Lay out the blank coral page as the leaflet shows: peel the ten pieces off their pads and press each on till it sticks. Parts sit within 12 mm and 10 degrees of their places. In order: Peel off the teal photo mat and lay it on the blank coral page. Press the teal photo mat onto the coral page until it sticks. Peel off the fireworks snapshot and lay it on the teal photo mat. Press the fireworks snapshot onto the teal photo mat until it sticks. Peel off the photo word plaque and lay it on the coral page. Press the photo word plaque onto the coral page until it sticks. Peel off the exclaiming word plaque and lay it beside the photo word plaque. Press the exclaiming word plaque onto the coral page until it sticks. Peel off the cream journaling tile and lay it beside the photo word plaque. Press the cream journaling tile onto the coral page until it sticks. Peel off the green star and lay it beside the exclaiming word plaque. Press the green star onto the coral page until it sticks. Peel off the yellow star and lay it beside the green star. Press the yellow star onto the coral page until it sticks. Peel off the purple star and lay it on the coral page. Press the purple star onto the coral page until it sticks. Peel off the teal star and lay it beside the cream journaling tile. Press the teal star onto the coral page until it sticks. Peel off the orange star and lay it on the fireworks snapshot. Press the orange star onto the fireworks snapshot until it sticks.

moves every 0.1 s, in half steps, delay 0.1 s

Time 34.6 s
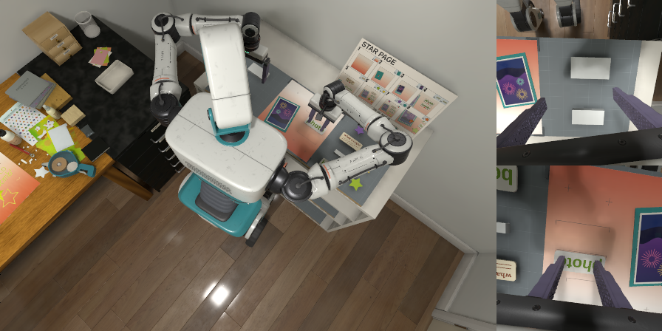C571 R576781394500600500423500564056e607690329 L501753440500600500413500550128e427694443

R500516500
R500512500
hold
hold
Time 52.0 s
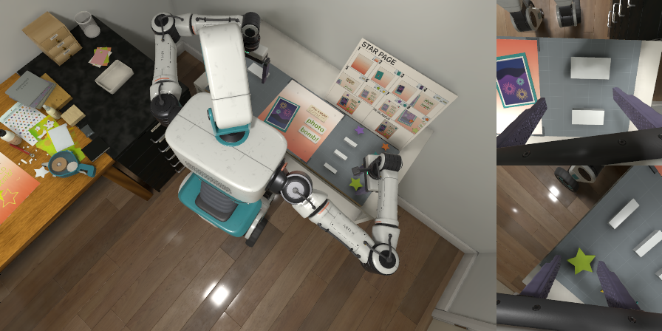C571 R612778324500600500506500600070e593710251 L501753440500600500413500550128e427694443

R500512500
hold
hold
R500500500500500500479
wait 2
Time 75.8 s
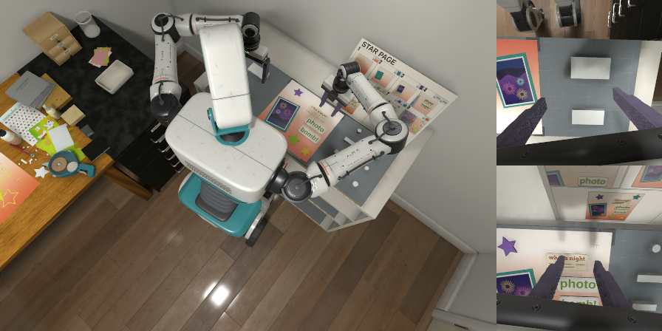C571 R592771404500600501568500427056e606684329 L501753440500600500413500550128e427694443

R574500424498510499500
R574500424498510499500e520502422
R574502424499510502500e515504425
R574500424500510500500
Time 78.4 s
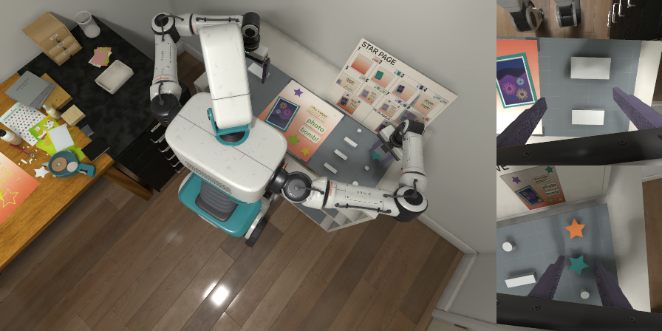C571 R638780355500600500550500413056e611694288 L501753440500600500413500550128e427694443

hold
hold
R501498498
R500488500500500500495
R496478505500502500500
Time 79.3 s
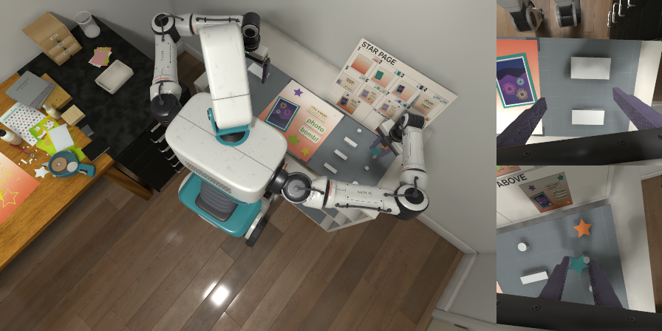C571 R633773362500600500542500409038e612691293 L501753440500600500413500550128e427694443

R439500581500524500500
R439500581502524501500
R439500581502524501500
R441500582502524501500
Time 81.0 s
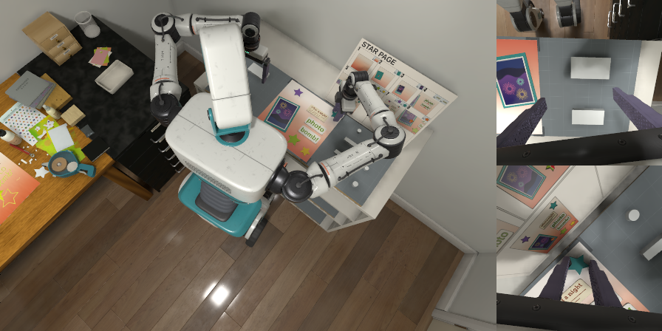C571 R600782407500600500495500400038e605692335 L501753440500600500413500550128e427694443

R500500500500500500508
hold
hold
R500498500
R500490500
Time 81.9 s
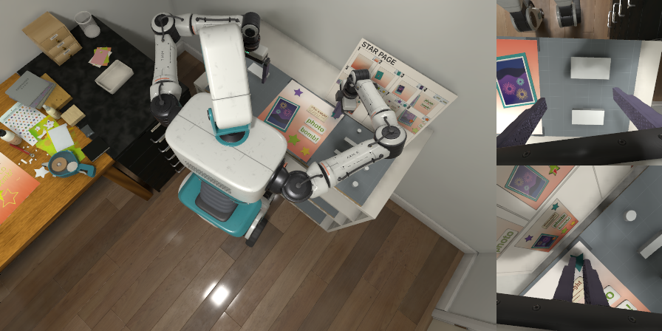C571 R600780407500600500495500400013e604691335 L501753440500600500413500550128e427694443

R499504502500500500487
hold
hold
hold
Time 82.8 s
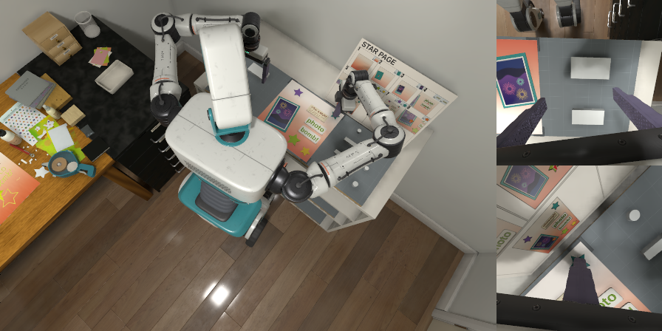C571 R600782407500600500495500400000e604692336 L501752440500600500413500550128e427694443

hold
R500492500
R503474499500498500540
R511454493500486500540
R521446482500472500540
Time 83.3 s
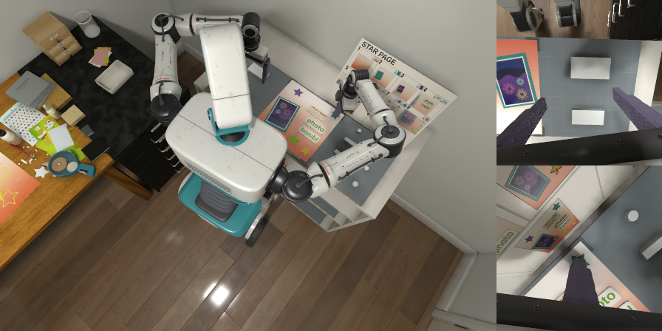C571 R600780407500600500496500400000e604691335 L501753440500600500413500550128e427694443

R538460468500464500540
R552480458500462500540
R558494454500462500523
R558500452500464500500e515500456
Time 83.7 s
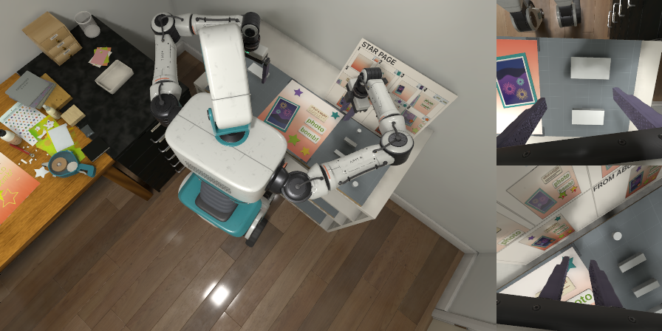C571 R609771400500600500524500403051e608688325 L501753440500600500413500550128e427694443

R558500454500464500500
R558500454500464500500
R560502453498462499500
R560502453498462499500
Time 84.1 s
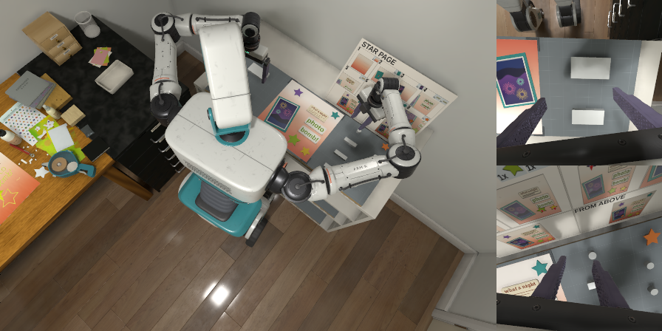C571 R620771391500600500546500411051e610689317 L501753440500600500413500550128e427694443

R558500452500464500500
R558500452500464500500
R558500452500462500500
R559500454500462500500
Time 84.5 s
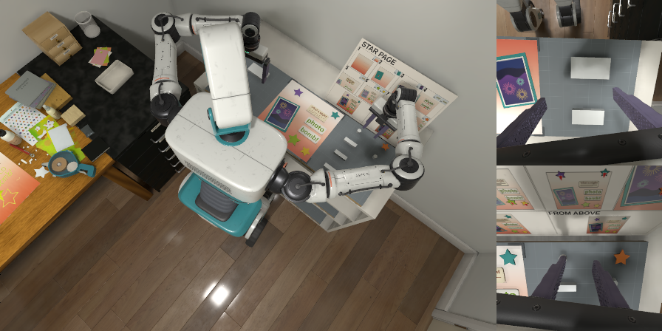C571 R633771380500600500569500428051e612691309 L501753440500600500413500550128e427694443

R559500454500464500500
R555504455500466500500
R544512464501472498500
R531518477499482497500
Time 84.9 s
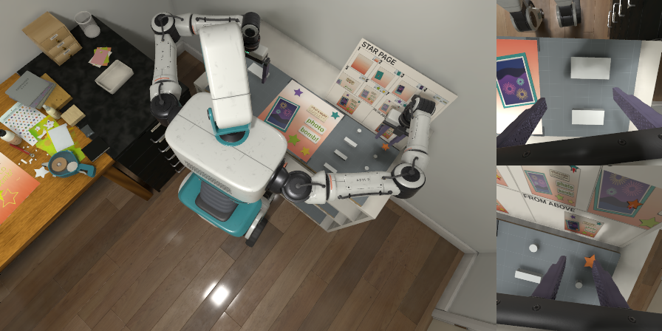C571 R647772369499600500587501452051e612694303 L501753440500600500413500550128e427694443

R516514489498492499500
hold
hold
hold
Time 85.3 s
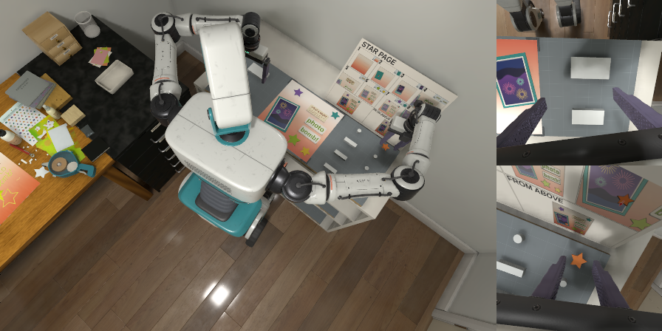C571 R650774367500600500590500457051e612694303 L501753440500600500413500550128e427694443

R500512500
R498526499e499502502
R500528500
R500520500
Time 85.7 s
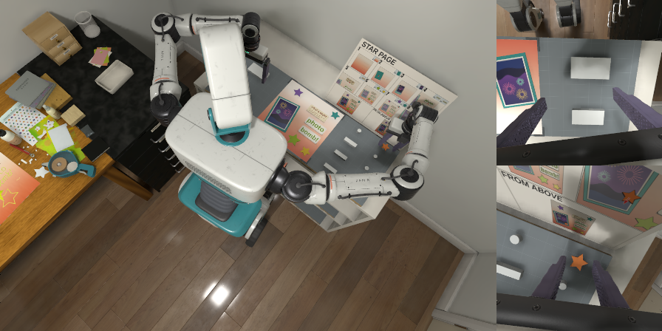C571 R650778367500600500590500457051e612695304 L501753440500600500413500550128e427694443

hold
hold
R500500500
R500500500500500500479
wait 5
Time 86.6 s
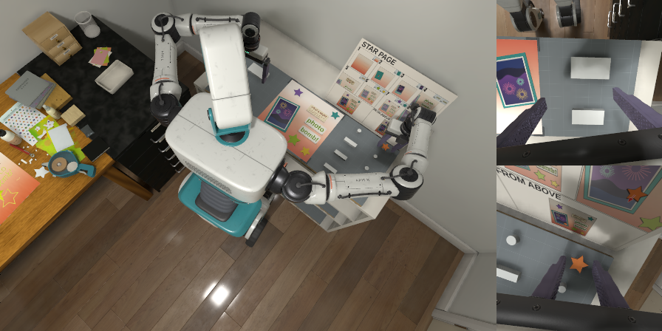C571 R650780367500600500590500457051e613695304 L501753440500600500413500550128e427694443

hold
hold
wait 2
R500494500500500500495
R500484500
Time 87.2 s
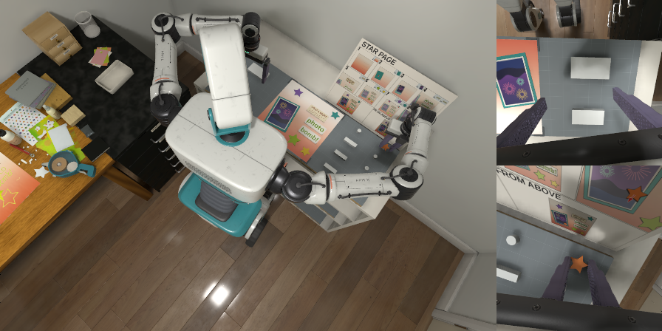C571 R650780367500600499590500457033e613695304 L501753440500600500413500550128e427694443

R484472505501504498500
R454466510500512500500
R429472516500520500500
R410486523499524502500
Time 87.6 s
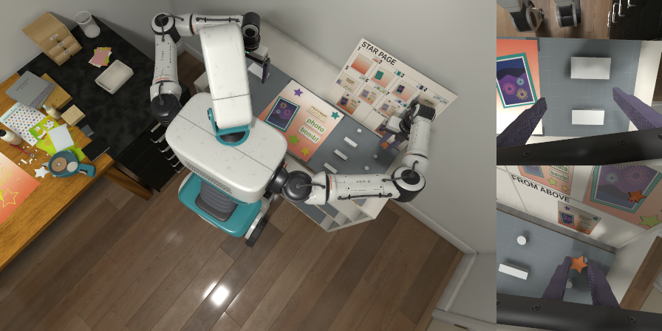C571 R646774368501600500588499453033e612693302 L501753440500600500413500550128e427694443

R399496525499526502500
R397500525499526502500e499488504
R397500525502528501500e499486510
R397502525501528503500
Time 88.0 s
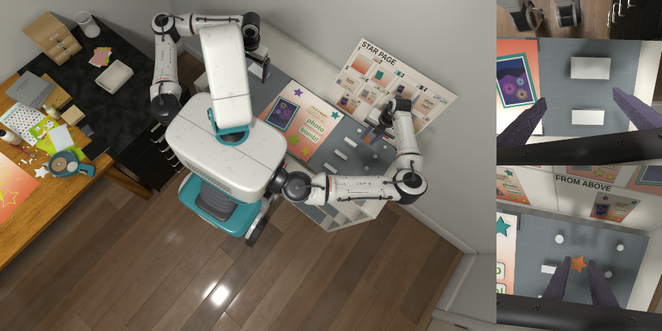C571 R625772373501600500578499437033e612691300 L501753440500600500413500550128e427694443

R396500527499528502500
R396500527499528502500
R397500525499526502500
R397500525499526502500e495488547
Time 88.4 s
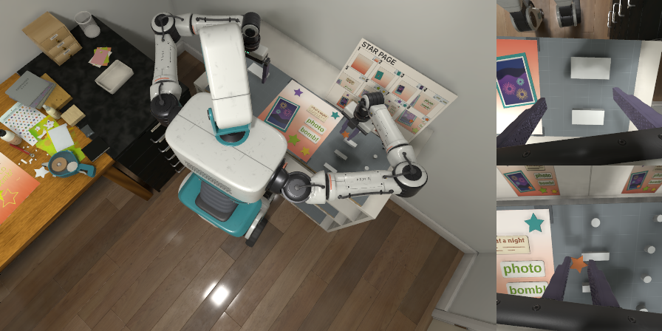C571 R602773378501600500563499422033e612689306 L501753440500600500413500550128e427694443

R397500525500528500500e490482556
R397500525502528501500e486484561
R399500525501528503500e483488564
R399500525499528502500
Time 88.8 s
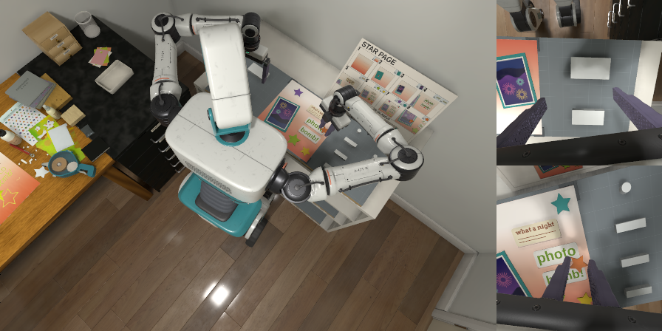C571 R577773384501600500544500410033e609685321 L501753440500600500413500550128e427694443

R396502527500528500500
R396500527500528500500
R399502525501526503500
R399508523501526503500
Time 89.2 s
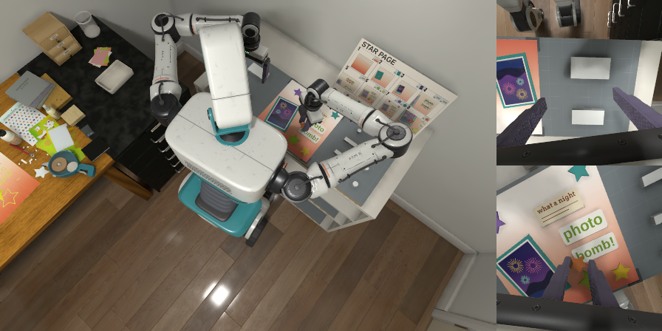C571 R554773390501600500524499403033e601684339 L501753440500600500413500550128e427694443

R420522520499520502500e456504568
R454538512500512500500e473514544
R482542504e489518521
R495530503
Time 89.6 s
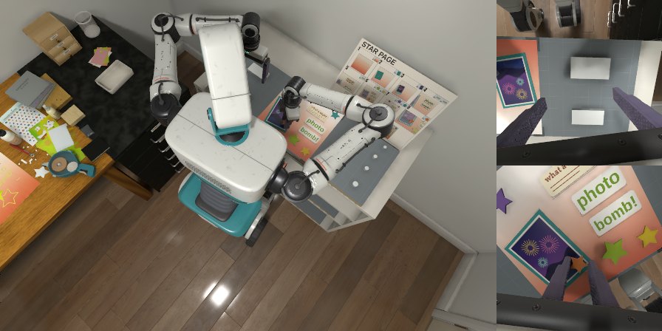C571 R540779393501600499512499401033e594686350 L501753440500600500413500550128e427694443

R500516500
hold
hold
hold
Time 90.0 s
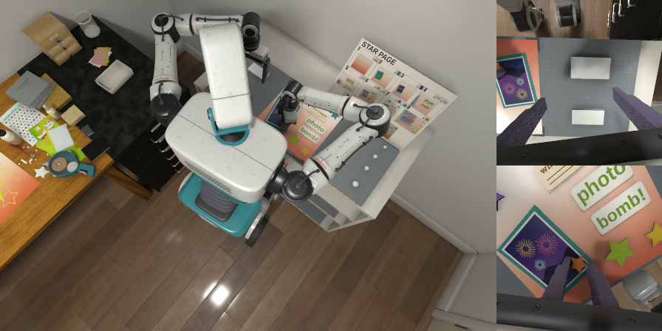C571 R540782393500600500512500401033e594687350 L501753440500600500413500550128e427694443

hold
hold
hold
hold
R500500500500500500510
R500500500500500500508
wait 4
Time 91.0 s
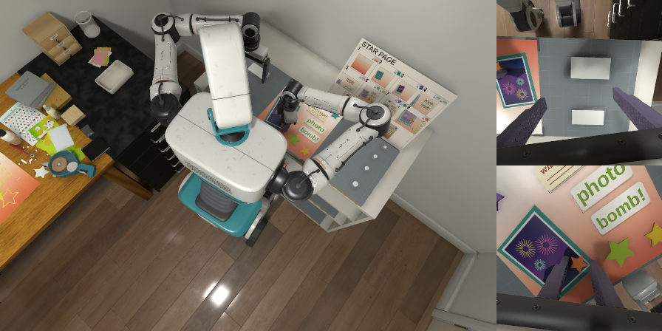C571 R540782393500600500512500401041e594687350 L501753440500600500413500550128e427694443

R500494500
R501484498
R500484500500500500472
R499496502
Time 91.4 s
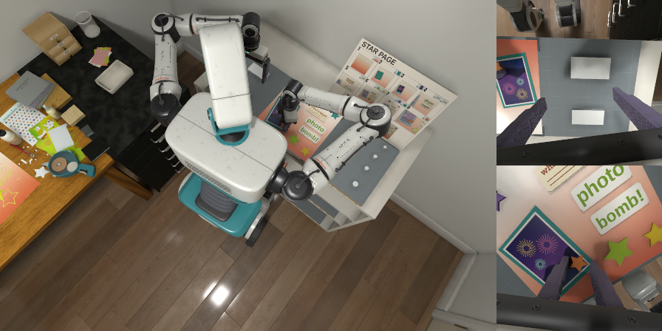C571 R540780393500600500512500401031e595686349 L501753440500600500413500550128e427694443

R501504504
hold
hold
R500500500500500500487
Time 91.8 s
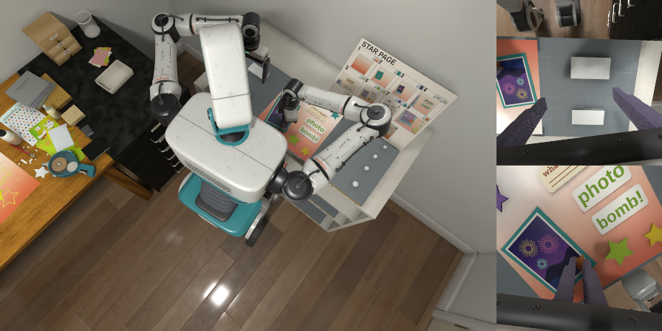C571 R540780394500600500512500401013e594686350 L501753440500600500413500550128e427694443

hold
R500502500
R498510499
R498516499
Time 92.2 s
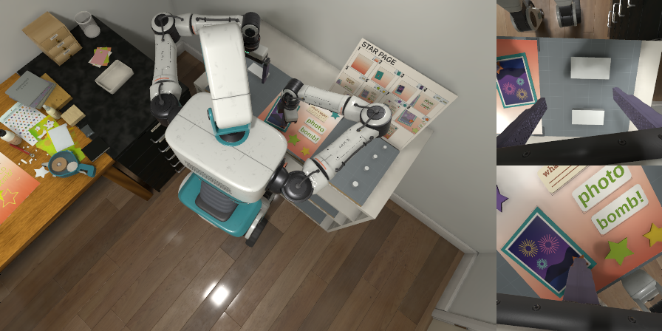C571 R540780394500600500512500401000e594687350 L501753440500600500413500550128e427694443

R500512500
hold
hold
R502492501
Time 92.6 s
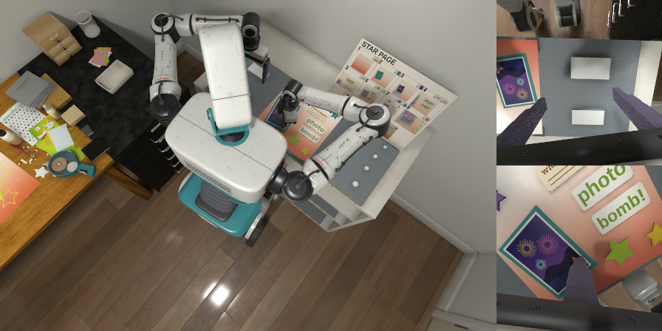C571 R540781394500600500512500401000e594687350 L501753440500600500413500550128e427694443

R503474499500500500540
R513444494502500501540
R528426484500500500540
R556436470500500500540
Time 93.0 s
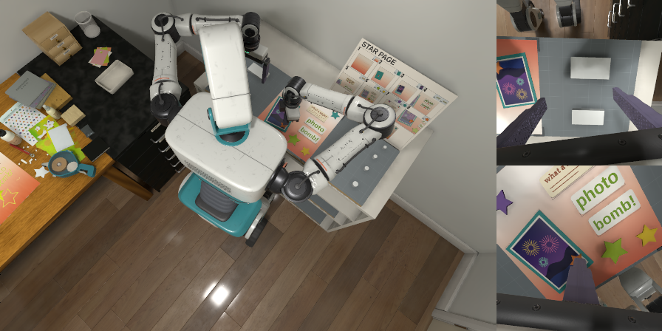C571 R543771392500600500512500401000e597682345 L501753440500600500413500550128e427694443

R583458458500500500540
R596472452500500500540e546492399
R599480451498500499540e538498399
R597484450498500499540e532508399
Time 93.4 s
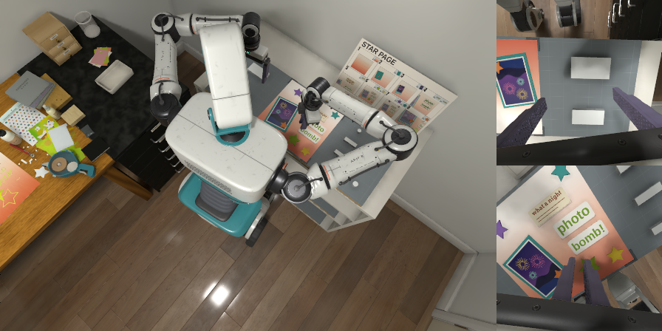C571 R562763382500600501512501401039e607680323 L501753440500600500413500550128e427694443

R597484450498500499540e525514401
R599482449498500499540e518518403
R599482449498500499540e510518408
R599482451498500499531e503518415
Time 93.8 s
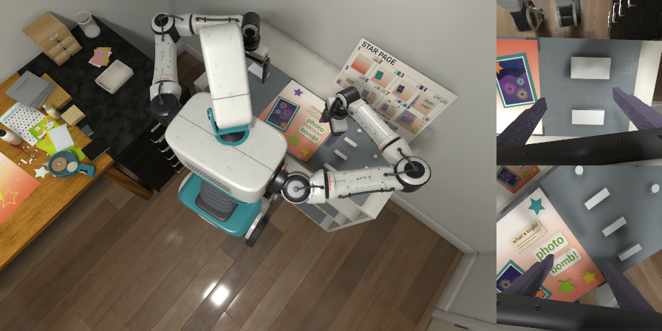C571 R581760373499600501512501401108e611683306 L501753440500600500413500550128e427694443

R599482451e498520423
R599484451e496522431
R599484451e493520439
R599482451
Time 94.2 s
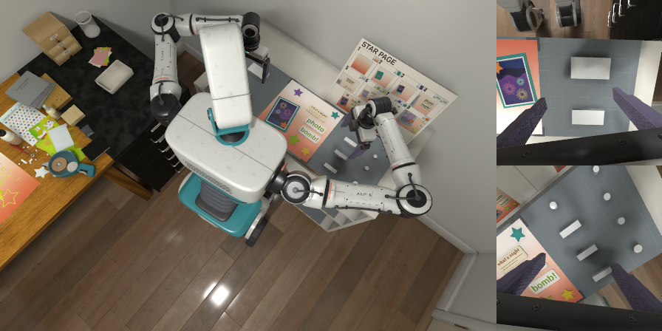C571 R605756361499600500512500401128e610689285 L501753440500600500413500550128e427694443

R596482454
R575486464
R551492475
R528496486
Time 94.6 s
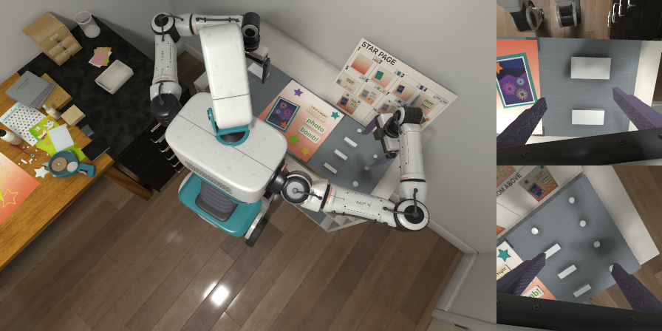C571 R622753352499600500512500401128e609692278 L501753440500600500413500550128e427694443

R509498497
hold
hold
hold
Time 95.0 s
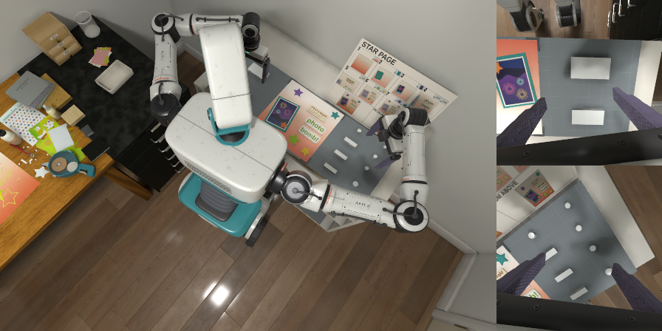C571 R623753352500600500512500401128e609692278 L501753440500600500413500550128e427694443

hold
hold
hold
hold
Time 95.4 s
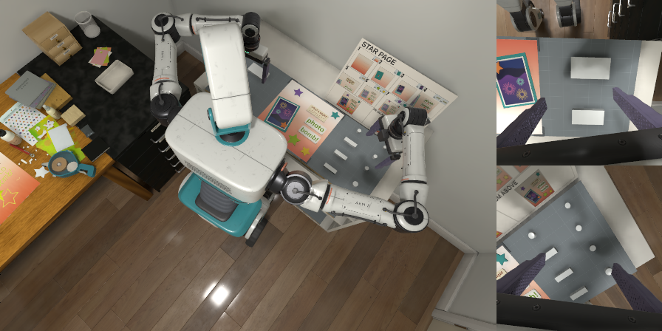C571 R623753352500600500512500401128e609692278 L501753440500600500413500550128e427694443

hold
hold
hold
hold
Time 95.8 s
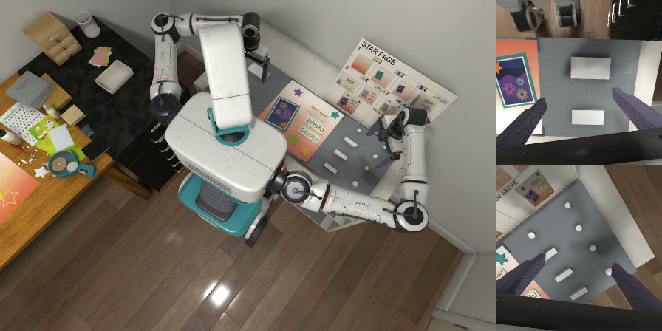C571 R623753352500600500512500401128e609692278 L501753440500600500413500550128e427694443

done
